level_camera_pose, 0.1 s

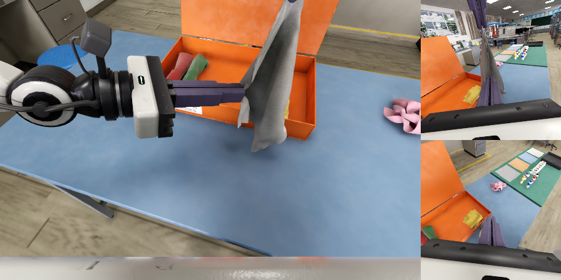R 95 81 278, 62 75 21, 32 0 -95, 2. L 42 229 260, 92 24 30, 30 0 -95, 2. Base. Head 0 55. Camera 460, 0 82 57, 100 0 0
R524520319562575521532500405002 L510557315592524530530500405002 B500500500 E500500

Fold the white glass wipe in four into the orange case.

R524520319563575521532500405000 L510557315592525530531500405017
